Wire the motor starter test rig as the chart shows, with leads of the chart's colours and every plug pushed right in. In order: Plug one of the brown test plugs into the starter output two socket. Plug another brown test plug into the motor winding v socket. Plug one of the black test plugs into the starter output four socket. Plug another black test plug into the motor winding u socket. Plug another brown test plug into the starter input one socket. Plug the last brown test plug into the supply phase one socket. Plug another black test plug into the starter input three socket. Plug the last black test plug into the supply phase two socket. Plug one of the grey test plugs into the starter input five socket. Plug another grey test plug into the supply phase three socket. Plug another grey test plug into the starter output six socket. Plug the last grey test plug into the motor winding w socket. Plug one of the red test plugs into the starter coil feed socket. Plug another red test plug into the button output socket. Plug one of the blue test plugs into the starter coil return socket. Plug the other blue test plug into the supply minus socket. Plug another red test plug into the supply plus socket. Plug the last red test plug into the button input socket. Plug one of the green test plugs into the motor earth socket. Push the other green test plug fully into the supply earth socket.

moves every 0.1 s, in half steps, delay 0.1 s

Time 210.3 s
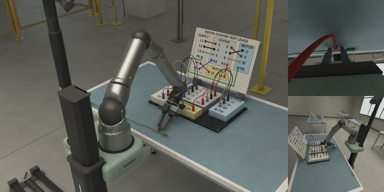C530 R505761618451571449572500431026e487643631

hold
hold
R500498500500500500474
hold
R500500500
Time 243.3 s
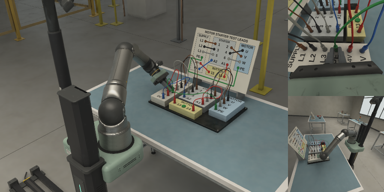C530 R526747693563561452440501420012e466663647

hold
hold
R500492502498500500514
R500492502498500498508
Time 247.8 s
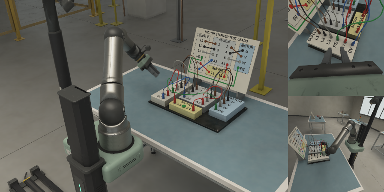C530 R508727701566571476466499406026e457641637

R543544483500520498500
R528530486500516498500
R516520491500510500500
R507508495
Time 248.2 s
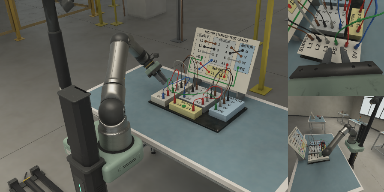C530 R518738697562571466452500412026e462650642

R502502498
hold
hold
R502504498
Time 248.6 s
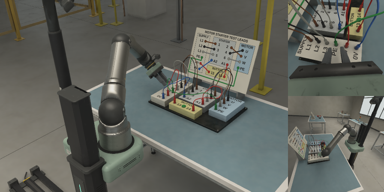C530 R519739696561571465451500413026e463650642

R507508495
R514516493
R521522490
R523526489
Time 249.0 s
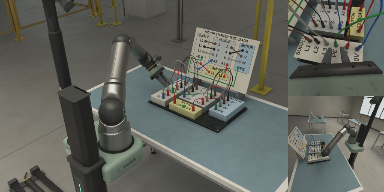C530 R521741695561571465451500413026e464651642

R521524488e518506502
R519522490
R516518491
R511512494
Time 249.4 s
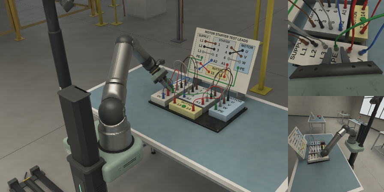C530 R526746693561571465451500413026e467652643

R505506497
R502502498
hold
R500500500
hold
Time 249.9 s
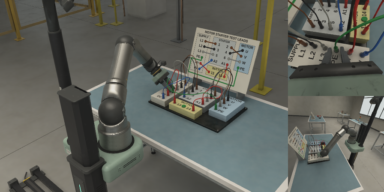C530 R527747692561571465451500413026e468653643

R500500500500500498474
hold
hold
hold
hold
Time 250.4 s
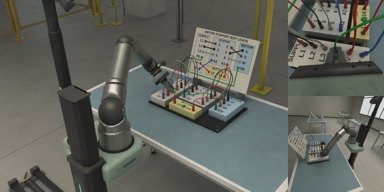C530 R527747692562570465451500413012e467653643

hold
R500512500
R500522500
R500522500502500502500
hold
R500510500
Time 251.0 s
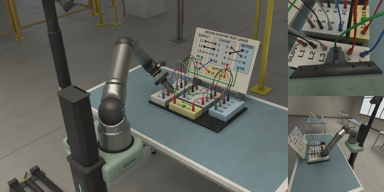C530 R527748692562570464450500413012e467654644

R500500500
R500498500
hold
hold
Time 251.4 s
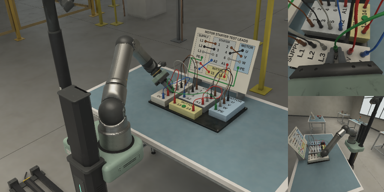C530 R527749692561571465451500413012e468653643

R500496502
R500496502500500500514
R500496502500500500509
hold
hold
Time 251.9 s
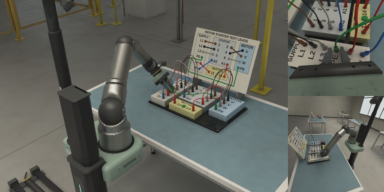C530 R527748692561571465451500413025e468653643

hold
hold
R491492504
R479478510
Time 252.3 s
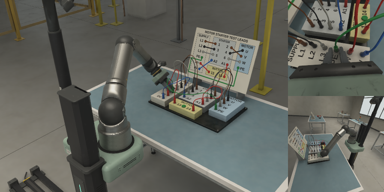C530 R527748692561571465450500413021e468653643

R463456521500498498500
R451440526500496500500
R443430529500490500500
R441426526500482500500
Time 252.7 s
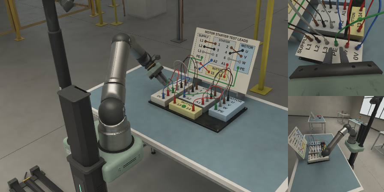C530 R518737697562571467453501412021e463650642

R439424516500476500500
R441424497500474500500
R447428472500474500500
R456434448500474502500e482412422
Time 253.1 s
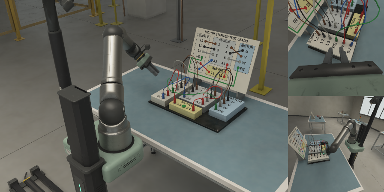C530 R505721699567571479470501405021e455637634

R471442426500476502500e493412410
R483448417500476500500
R486452415500476500500
R487456417498476502500
